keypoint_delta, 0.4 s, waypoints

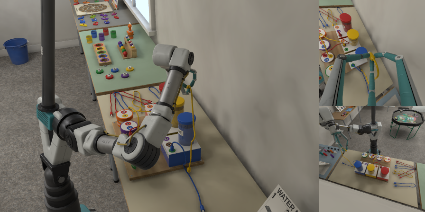R 99 768 1345, 33 77 55, 82 5 -56, 12, tips 0 -13 197, 11 7 197, -9 6 197. Base. Camera 1224, -2 54 84, 100 3 0

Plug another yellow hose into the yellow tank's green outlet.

R454426476524493499540471501t500519493i470482484m529486485 B500500500
